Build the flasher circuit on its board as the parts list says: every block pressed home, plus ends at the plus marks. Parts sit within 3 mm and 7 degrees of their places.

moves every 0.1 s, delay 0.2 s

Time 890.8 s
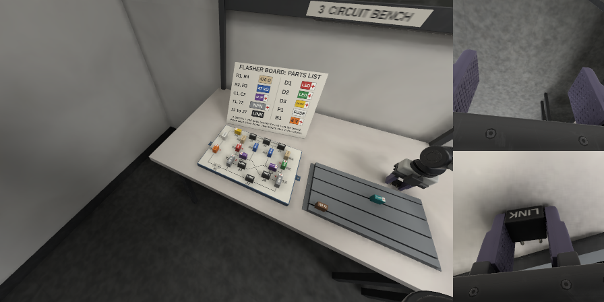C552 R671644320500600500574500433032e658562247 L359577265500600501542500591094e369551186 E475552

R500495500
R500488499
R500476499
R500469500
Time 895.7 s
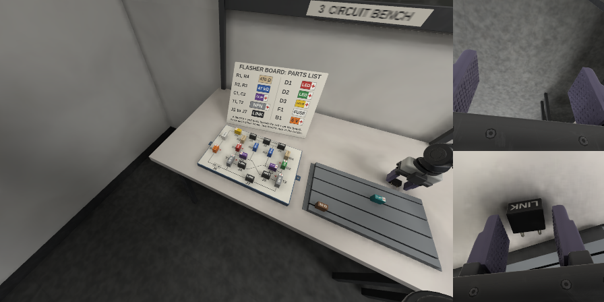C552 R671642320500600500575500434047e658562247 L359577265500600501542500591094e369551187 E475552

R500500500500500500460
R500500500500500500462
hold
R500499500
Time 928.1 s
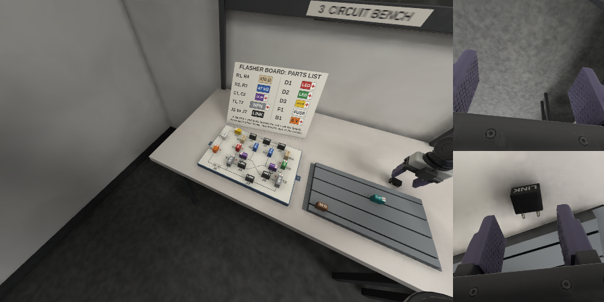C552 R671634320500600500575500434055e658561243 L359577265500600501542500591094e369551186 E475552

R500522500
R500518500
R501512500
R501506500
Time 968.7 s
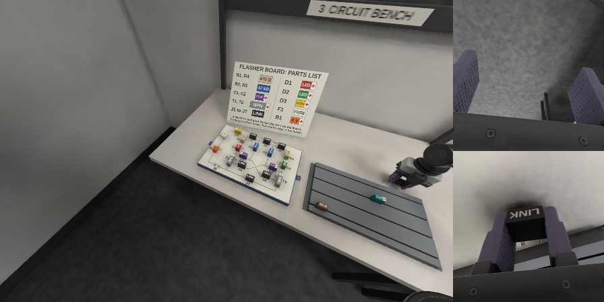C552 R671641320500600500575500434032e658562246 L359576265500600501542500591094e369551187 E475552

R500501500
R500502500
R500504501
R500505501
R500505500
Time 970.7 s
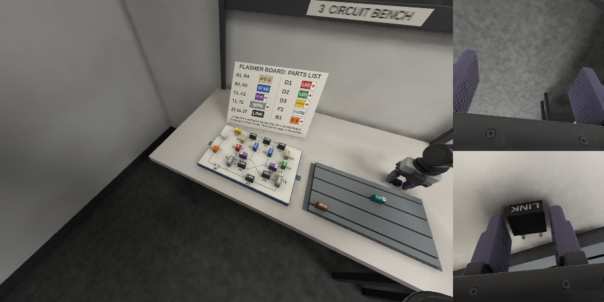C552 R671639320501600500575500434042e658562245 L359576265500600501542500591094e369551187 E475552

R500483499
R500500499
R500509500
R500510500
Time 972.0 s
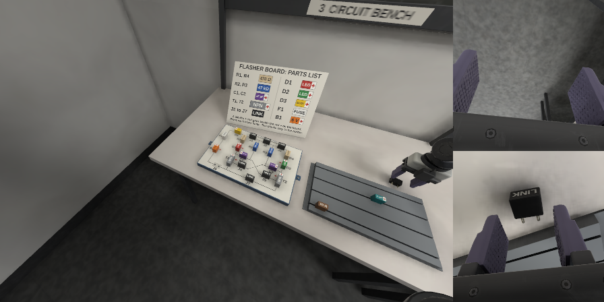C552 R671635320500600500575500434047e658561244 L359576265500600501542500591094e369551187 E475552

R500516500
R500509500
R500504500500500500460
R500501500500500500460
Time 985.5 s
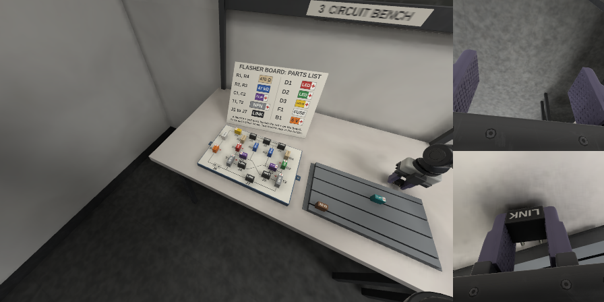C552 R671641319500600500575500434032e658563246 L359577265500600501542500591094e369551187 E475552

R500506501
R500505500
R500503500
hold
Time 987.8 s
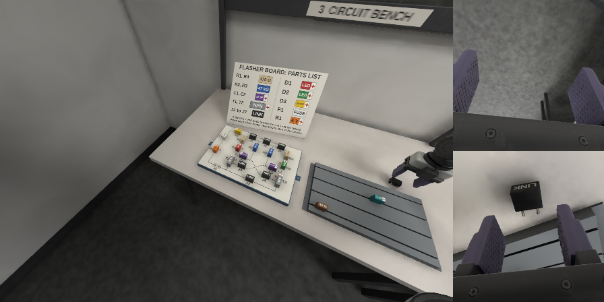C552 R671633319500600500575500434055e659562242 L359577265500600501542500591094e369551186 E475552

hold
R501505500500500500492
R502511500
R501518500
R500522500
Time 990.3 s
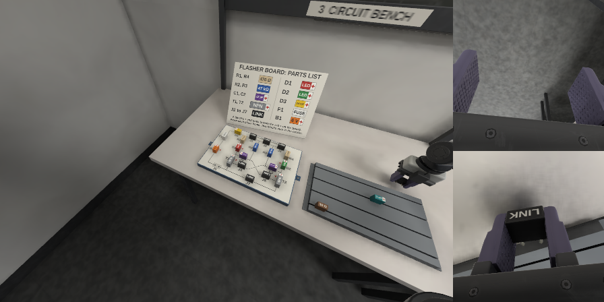C552 R671640320500600500575500434032e658563245 L359577265500600501542500591094e369551186 E475552

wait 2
R501501500
R501503501
R501505501
R500505501
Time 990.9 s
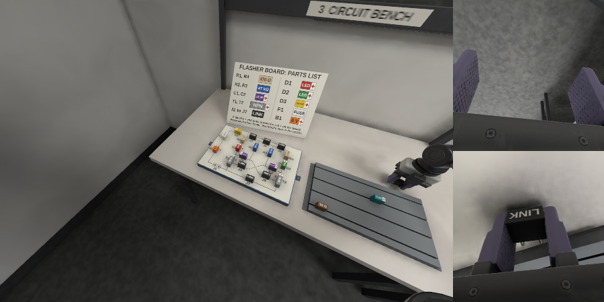C552 R671642320501600500575500434032e658563246 L359577265500600501542500591094e369551186 E475552

R500504500
hold
R500501500
hold
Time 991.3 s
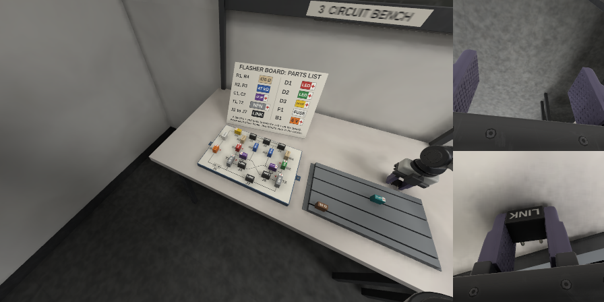C552 R671644320501600500575500434032e658564247 L359577265500600501542500591094e369551186 E475552

hold
R500500500500500500510
hold
hold
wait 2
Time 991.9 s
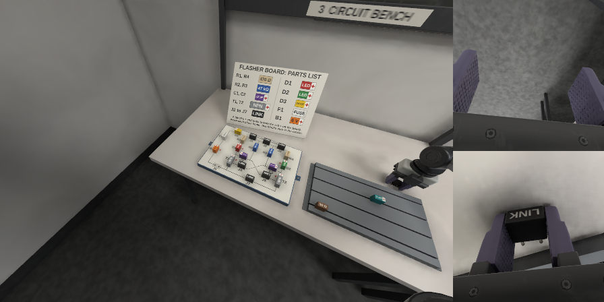C552 R671644320501600500575500434042e658564247 L359577265500600501542500591094e369551186 E475552

hold
R500498500
R500493500
R500484500
R500470500e501496488
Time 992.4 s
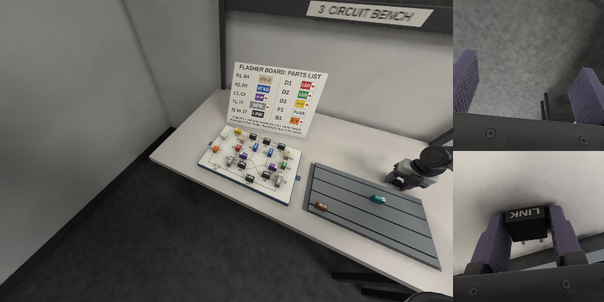C552 R671643320501600500575500434042e658563246 L359577265500600501542500591094e369551186 E475552

R500464499500500500513e501495486
R500474499
hold
R499504500
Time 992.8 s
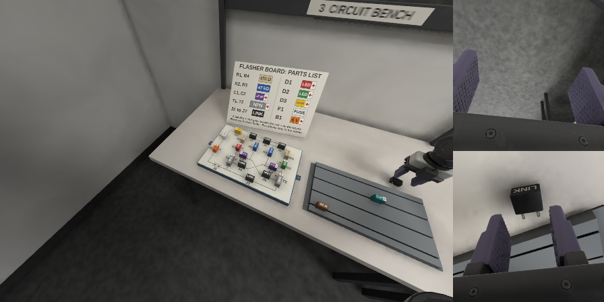C552 R671630319501600500575500434047e659561242 L359576265500600501542500591094e369551187 E475552

R499510500
R500508500
hold
hold
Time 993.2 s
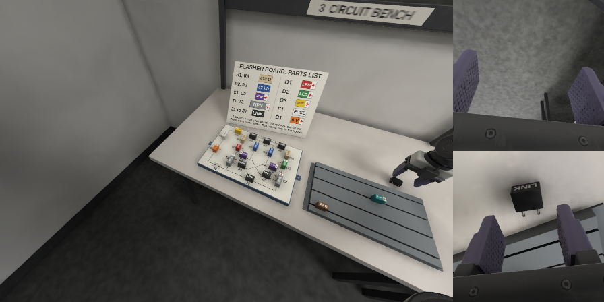C552 R671632320501600500575500434055e658561243 L359576265500600501542500591094e369551187 E475552

hold
R500505500500500500492
R501511500
R500518501
R500521500
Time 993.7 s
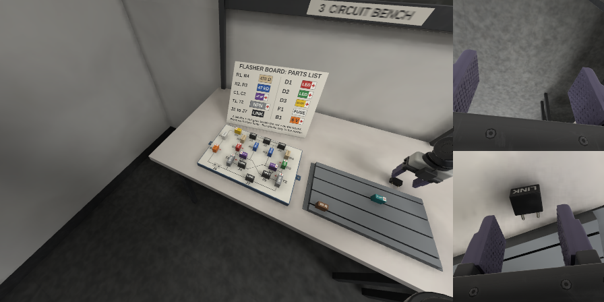C552 R671634320501600500575500434055e658561243 L359576265500600501542500591094e369551187 E475552

R500520500
R500515500
R500508500
R500503500501500500460
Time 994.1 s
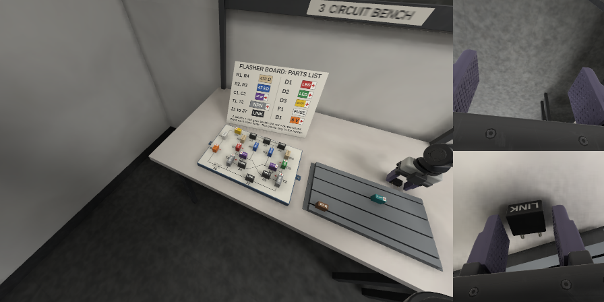C552 R671642320500600500575500434047e658563246 L359576265500600501542500591094e369551187 E475552

R501500500500500500460
R500500500500500500462
R500500500
R500499500
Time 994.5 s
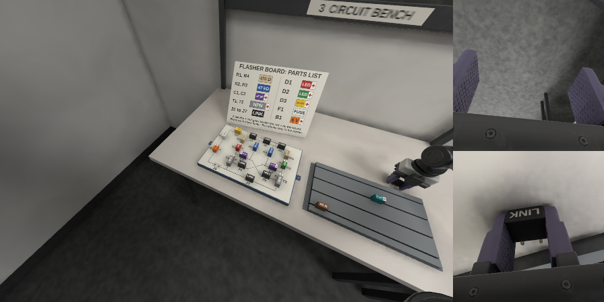C552 R672643320500600500575500434032e658563246 L359576265500600501542500591094e369551187 E475552

R500494499
R499488499
R499477499
R500469500
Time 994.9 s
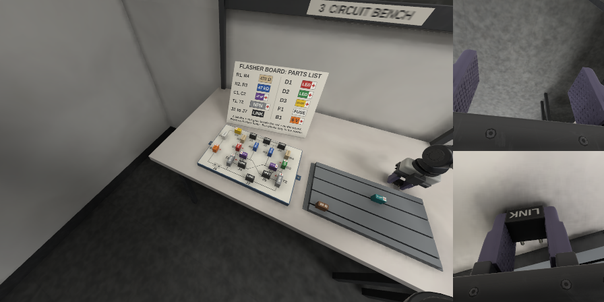C552 R671641320501600500575500434032e658562245 L359576265500600501542500591094e369551187 E475552

R500473500
R500486500
R499509501
R499527501
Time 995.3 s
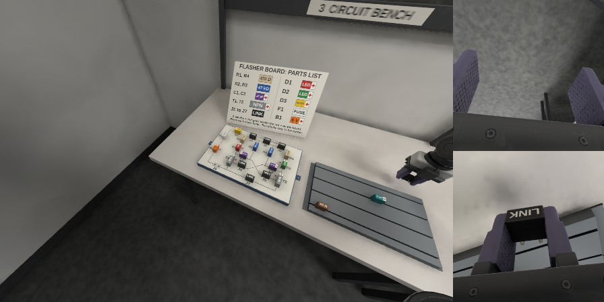C552 R671631319501600500575500434032e658560242 L359576265500600501542499591094e369551187 E475552

R500528500
R501518500
R501508500
hold
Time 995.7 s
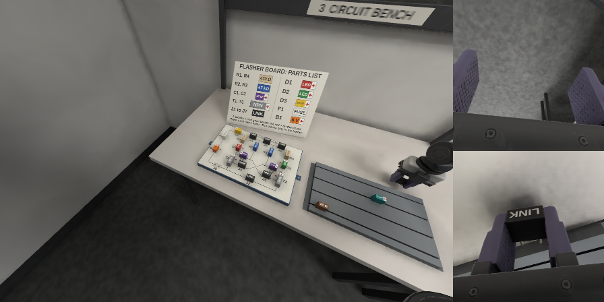C552 R671640319500600500575500434032e658562245 L359576265500600501542500591094e369551187 E475552

R500500500
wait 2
R500502500
R500504501
R500506501
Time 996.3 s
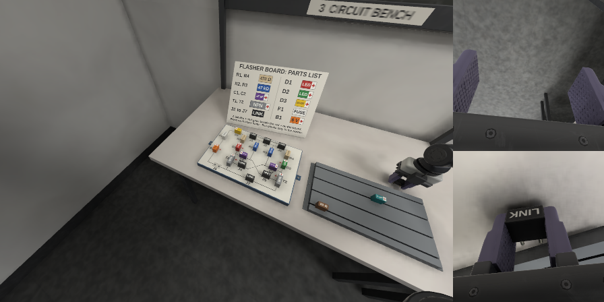C552 R671641320500600500575500434032e658562246 L359576265500600501542500591094e369551187 E475552

R500505500
hold
R500501500
hold
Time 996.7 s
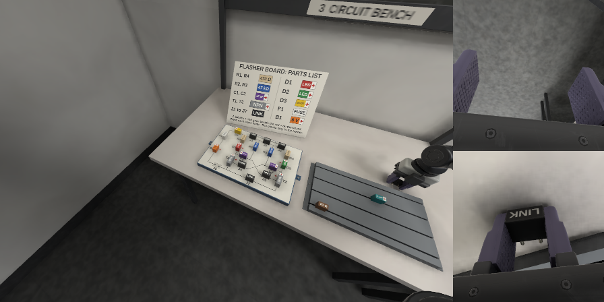C552 R671643320500600500575500434032e658563246 L359576265500600501542500591094e369551187 E475552

hold
R500500500500500500510
hold
hold
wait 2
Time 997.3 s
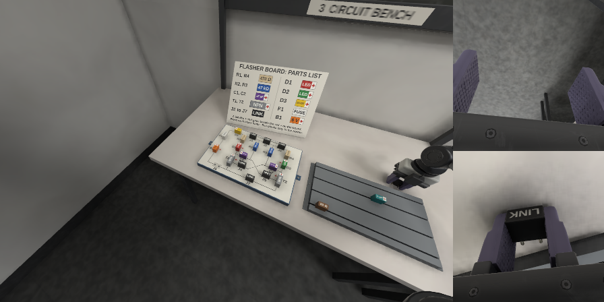C552 R671643320500600500575500434032e658563246 L359576265500600501542500591094e369551187 E475552

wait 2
R500495500
R500488500e501500494
R500475500e502499492
R500465500500500500513
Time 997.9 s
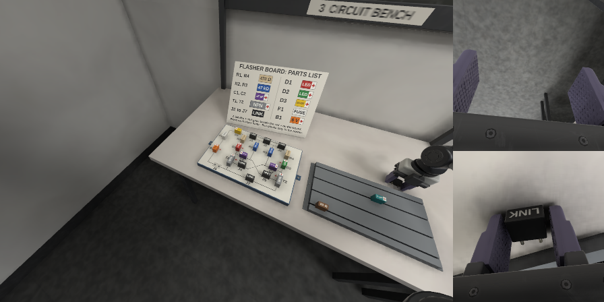C552 R671642320500600500575500434042e658563246 L359576265500600501542500591094e369551187 E475552

R500469500
R500484499
R500499499
R499509500
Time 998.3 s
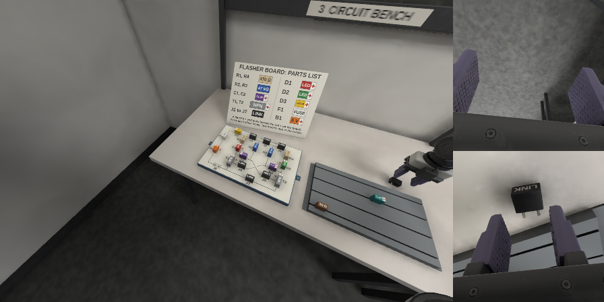C552 R671631320501600501575500434048e659561242 L359577265500600501542499591094e369551187 E475552

R499510500
R500505500
hold
hold
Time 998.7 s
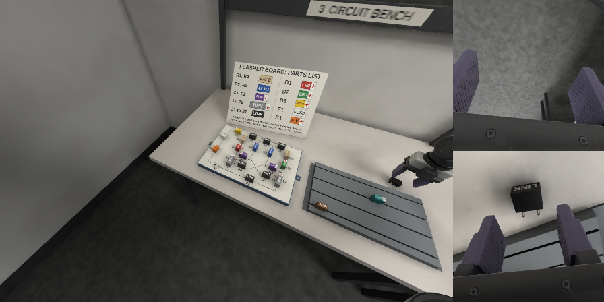C552 R671633320500600500575500434055e659562243 L359577265500600501542500591094e369551187 E475552

R501505501500500500492
R501511501
R500518501
R500521500500501500500
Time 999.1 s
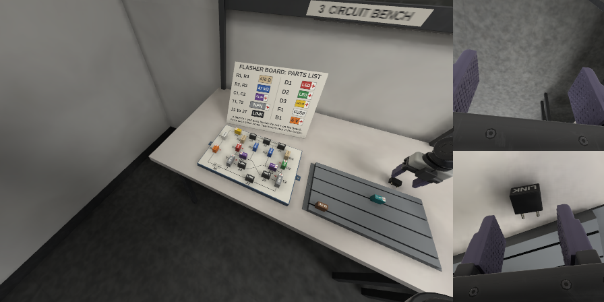C552 R671634320500600500575500434055e658562243 L359577265500600501542500591094e369551187 E475552

R500520500
R500515500
R500508500
R500502500500500500460
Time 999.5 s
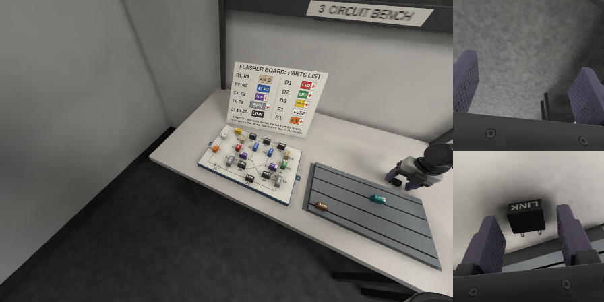C552 R671642320500600500574500433053e658564246 L359577265500600501542500591094e369551187 E475552

R500500500500500500460
R500500500500500500462
hold
R500499500
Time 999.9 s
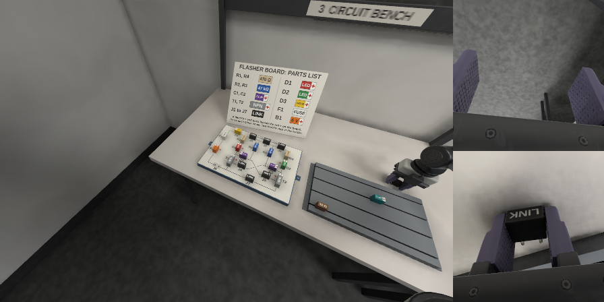C552 R671644320500600500574500433033e658564246 L359577265500600501542500591094e369551187 E475552

R499495499
R499488498
R499477499
R500469500
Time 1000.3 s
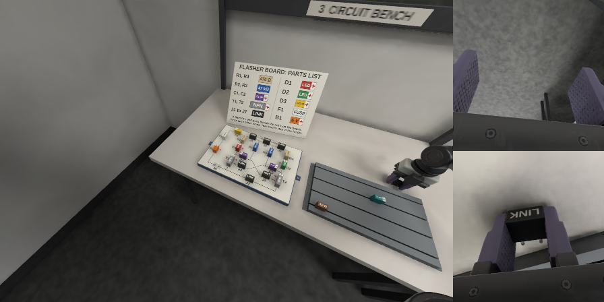C552 R671642320500600500574500433032e658563245 L359577265500600501542500591094e369551187 E475552

R500473501500499500500
R500486501
R500509500
R500527500
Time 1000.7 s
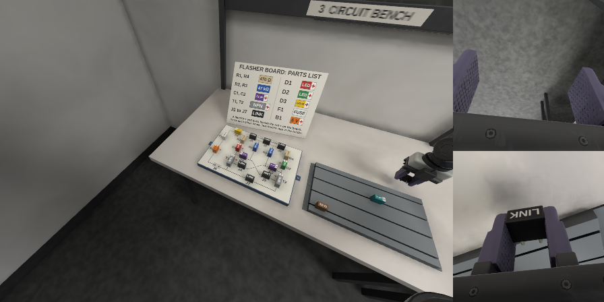C552 R671632320501600501575500434032e658561242 L359577265500600501542499591094e369551187 E475552

R500528500
R500518500
R500508500
hold
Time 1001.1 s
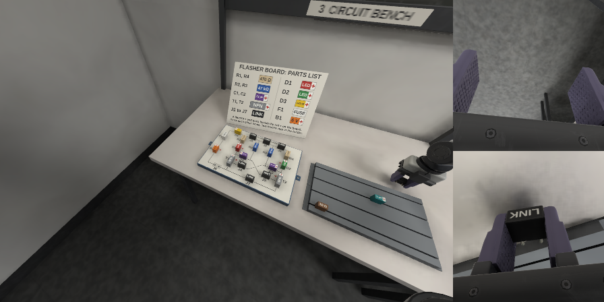C552 R671640320500600500575500434032e658563245 L359577265500600501542500591094e369551187 E475552

hold
hold
R501501500
R501504501
R501505501
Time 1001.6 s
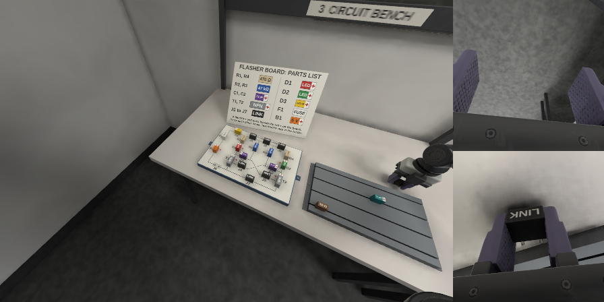C552 R671641320500600500575500434032e658563245 L359577265500600501542500591094e369551187 E475552

R500505501
R500504500
hold
hold
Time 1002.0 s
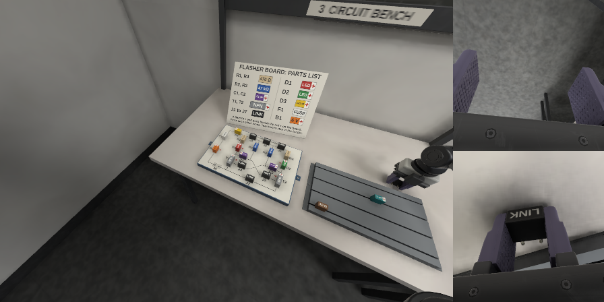C552 R671643320500600500575500434032e658563246 L359577265500600501542500591094e369551186 E475552

R500500500499500500510
hold
hold
hold
hold
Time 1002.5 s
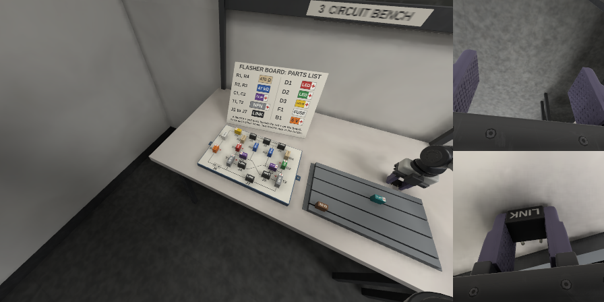C552 R671644320500600499575499434035e658563247 L359577265500600501542500591094e369551187 E475552

hold
R500498500
R500493500
R500483500e501498493
R500469500e502498489
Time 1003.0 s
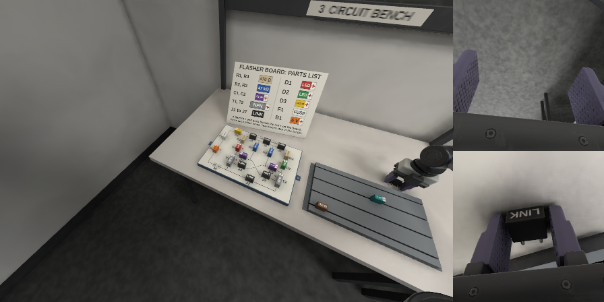C552 R671643320500600499575499434042e658563246 L359577265500600501542500591094e369551187 E475552

R500464499501500500513
R500475499
R499492499
R499506500
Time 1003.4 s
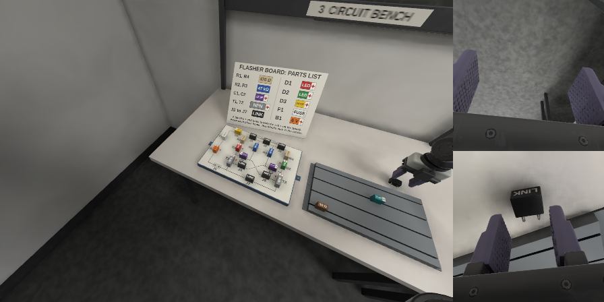C552 R671631320501600501575500434042e659562242 L359577265500600501542499591094e369551186 E475552

R499511500
R500507500
hold
hold
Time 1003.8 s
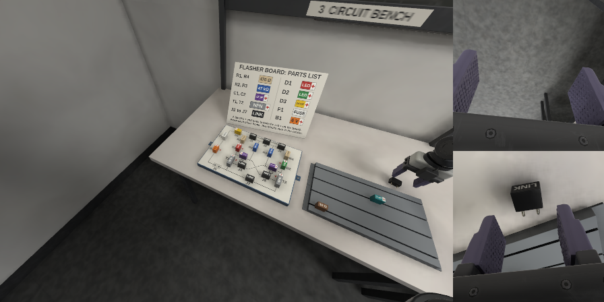C552 R671633320500600500575500434055e659562242 L359577265500600501542500591094e369551186 E475552

hold
hold
hold
R501506501500500500492
R501512501
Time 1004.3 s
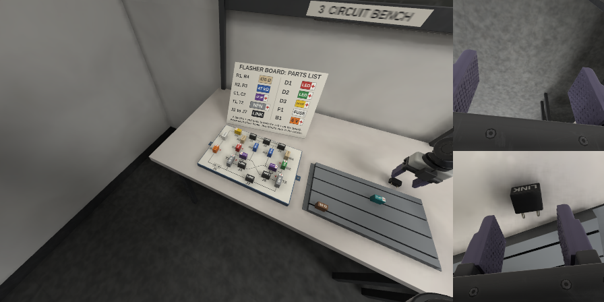C552 R671633320500600500575500434055e659562242 L359577265500600501542500591094e369551186 E475552

R500518501
R500521500
R500520500500501500500
R500515500
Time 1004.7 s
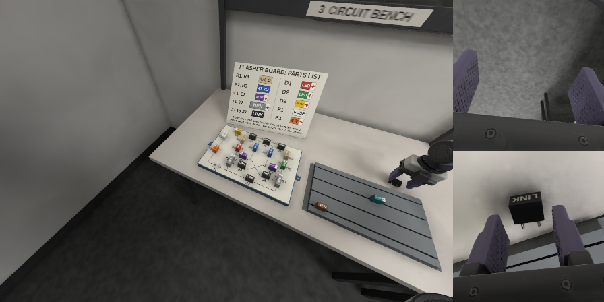C552 R671640320500600500575500434047e658564245 L359577265500600501542500591094e369551186 E475552

R500508500
R500503500500500500460
R500500500500500500460
R500500500500500500460
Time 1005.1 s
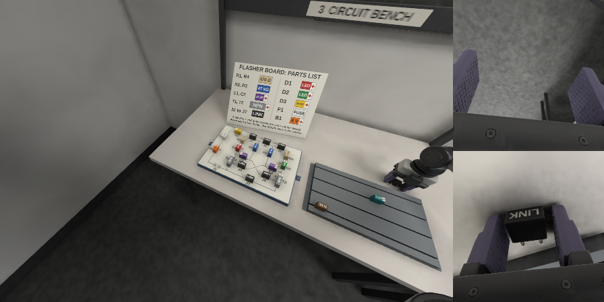C552 R671644320500600500574500433047e658564246 L359577265500600501542500591094e369551186 E475552

R500500500500500500460
R500500500500500500465
hold
R500499499
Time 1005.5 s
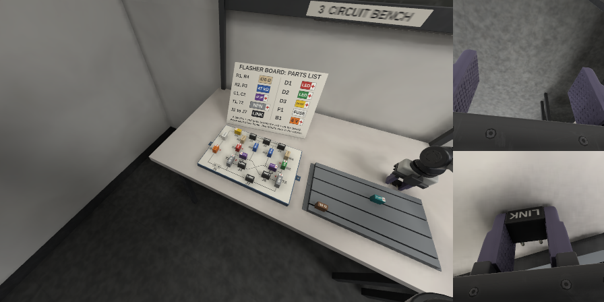C552 R671644320500600500574500433032e658564246 L359577265500600501542500591094e369551186 E475552

R499494499
R499488499
R499477499
R500469499
R500473500500499500500
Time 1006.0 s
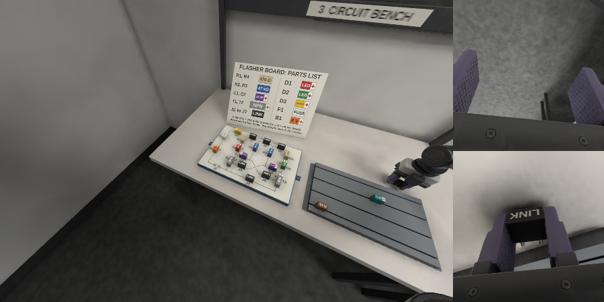C552 R671642320500600500574500433032e658564245 L359577265500600501542500591094e369551186 E475552

R501486501
R500509501
R500527501
R500528500
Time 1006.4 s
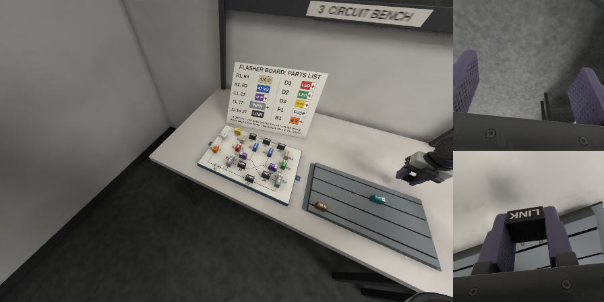C552 R671632319501600500575500434032e659561242 L359577265500600501542499591094e369551186 E475552

R500518500
R500508500
hold
hold
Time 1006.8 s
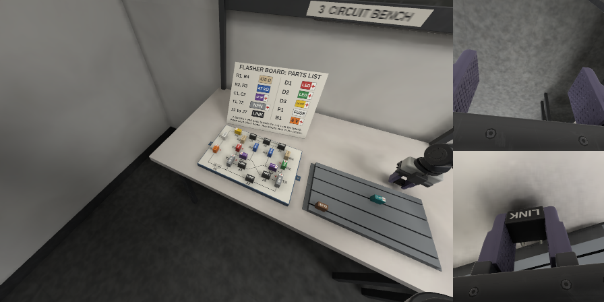C552 R671642320500600500575500434032e658563245 L359577265500600501542500591094e369551186 E475552

R500500500
R500502500
R500504501
R500505501
R500505501
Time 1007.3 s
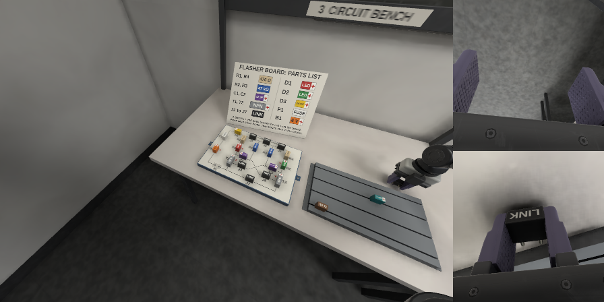C552 R671643320500600500575500434032e658564246 L359577265500600501542500591094e369551186 E475552

R500504500
hold
hold
R500500500499500500510
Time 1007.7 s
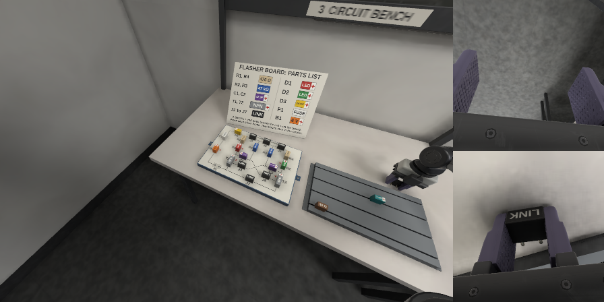C552 R671644320500600500575500434032e658564246 L359577265500600501542499591094e369551186 E475552

hold
hold
hold
hold
hold
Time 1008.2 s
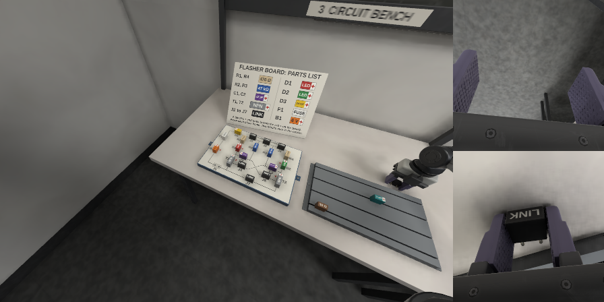C552 R671644320500600500575499434042e658564247 L359577265500600501542500591094e369551186 E475552

hold
R500494500
R500486500
R500473500e501496489
R500464499500500500513e502497488
R501470499e501496489
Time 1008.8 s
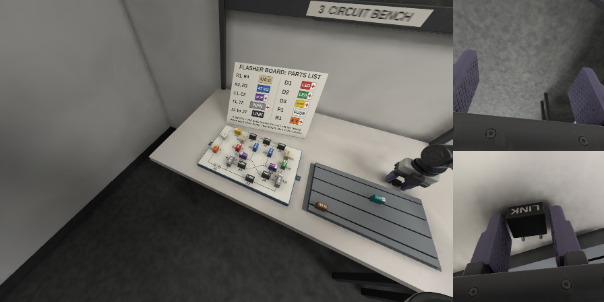C552 R671640320501600500575499434042e658563245 L359577265500600501542500591094e369552186 E475552

R500485499
R499502500
R500510500
R500509500
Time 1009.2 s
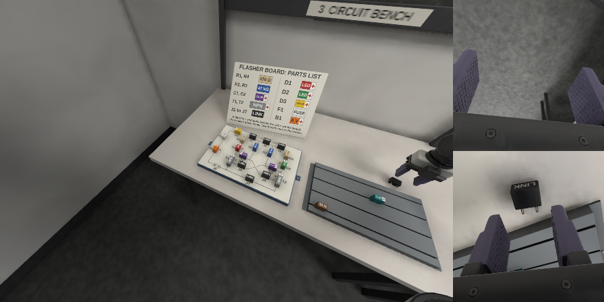C552 R671630320501600500575499434054e659562242 L359577265500600501542500591094e369551187 E475552

R500503500501500500500
hold
hold
R501506500500500500492
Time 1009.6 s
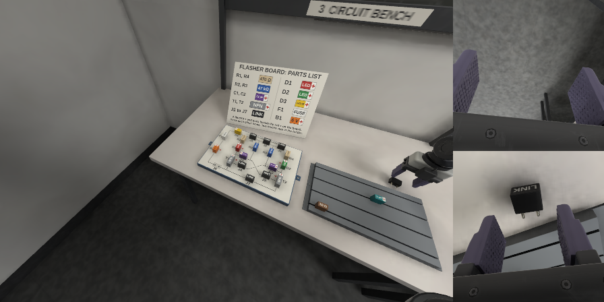C552 R671633320500600500575500434055e659562243 L359577265500600501542500591094e369551186 E475552

R501512500
R501519500
R500521500500501500500
R499520500
